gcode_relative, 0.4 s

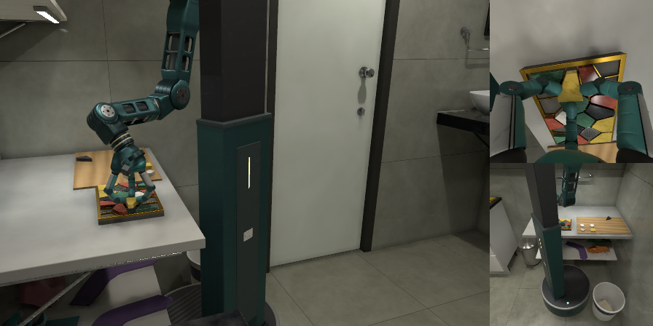R -1 310 41, 0 0 -100, 93 35 0, 30, tips 0 -25 136, 20 12 137, -19 11 137. Base. Camera -887 925 470, 59 -75 -29, -78 -62 1

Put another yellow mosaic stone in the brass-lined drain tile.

G91 G1 X-0.1 Y0.0 Z-8.2 A-0.4 B0.4 C0.0 S15.2
